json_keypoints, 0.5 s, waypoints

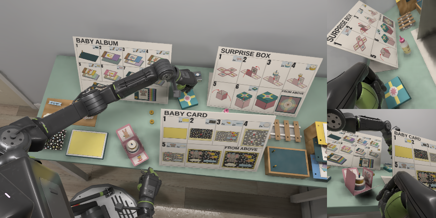R 356 50 43, 6 66 -75, 78 44 45, 0, tips 21 44 80, 18 47 124, 6 44 75, -10 40 66, -22 38 59. L 683 264 115, -2 -1 -100, -99 16 1, 0, tips 21 -44 80, 17 -48 125, 6 -44 74, -10 -40 66, -23 -38 59. Base. Camera 328 -180 1147, 20 37 -91, 88 -47 0
{"right": {"points": [348.6, -29.1, 133.3, 347.7, 45.6, 38.9, 363.3, 54.4, 47.8], "thumb": [20.7, 43.8, 80.3], "index": [17.7, 47.4, 124.4], "middle": [5.8, 43.9, 74.5], "ring": [-9.9, 40.5, 66.4], "little": [-22.4, 38.3, 59.4]}, "left": {"points": [685.2, 265.6, 234.6, 673.2, 265.6, 114.7, 693.0, 262.3, 114.4], "thumb": [21.0, -44.3, 80.1], "index": [17.2, -48.0, 124.6], "middle": [6.3, -43.6, 74.5], "ring": [-9.7, -40.5, 65.9], "little": [-22.6, -38.3, 59.3]}, "base": [0.0, 0.0, 0.000]}

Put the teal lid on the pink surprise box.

{"right": {"points": [348.2, -29.0, 133.5, 347.3, 45.7, 39.1, 362.9, 54.5, 48.0], "thumb": [21.0, 44.1, 79.7], "index": [17.3, 48.3, 124.4], "middle": [5.9, 43.9, 73.7], "ring": [-9.9, 40.1, 66.5], "little": [-22.4, 38.3, 59.3]}, "left": {"points": [698.1, 256.0, 202.6, 689.0, 257.8, 82.6, 708.6, 254.1, 82.7], "thumb": [21.5, -44.5, 80.4], "index": [17.3, -48.3, 125.1], "middle": [6.3, -43.6, 74.4], "ring": [-9.7, -40.4, 66.6], "little": [-22.6, -38.3, 59.2]}}
